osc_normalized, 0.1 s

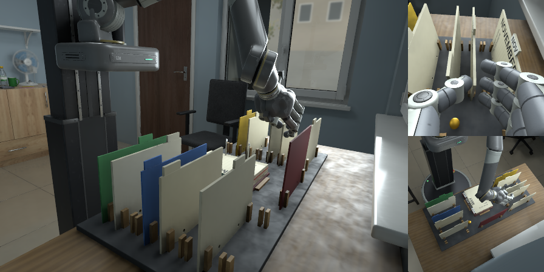R 594 266 161, 7 77 -64, 100 -5 5, 10, tips 0 -18 176, 30 15 178, 0 16 178, -30 16 178. Base. Camera 827 -574 342, -52 81 -27, 84 55 4

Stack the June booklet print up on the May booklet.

[0.000, 0.000, 0.000, 0.000, 0.000, 0.000, 0.93, 0.000, 0.026, 0.000, 0.000, -0.027, -0.001, 0.000, -0.021, 0.000, 0.000, -0.023, -0.002, 0.000, 0.000, 0.000]
